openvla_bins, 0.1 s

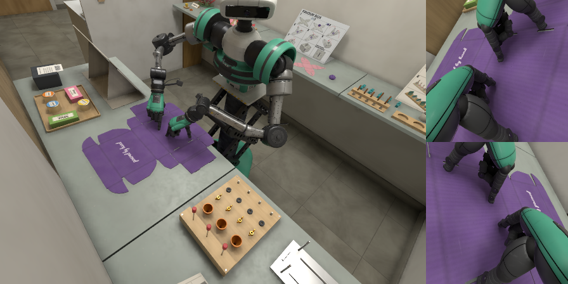R -260 -106 1074, -11 68 72, 1 73 -68, 65, tips 15 -8 124, 16 100 126, 6 43 75, -10 40 66, -21 39 60. L -165 -33 1020, -11 68 73, 99 7 8, 64, tips 16 8 124, 14 -99 126, 6 -44 75, -10 -40 66, -21 -40 59. Base. Camera 1574, 11 -68 -73

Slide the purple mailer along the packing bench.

130 121 121 128 128 128 172 128 128 128 128 129 127 128 128 128 128 128 128 128 128 128 129 121 121 128 128 128 161 127 127 128 128 128 128 128 128 128 128 128 128 128 128 128 128 128 128
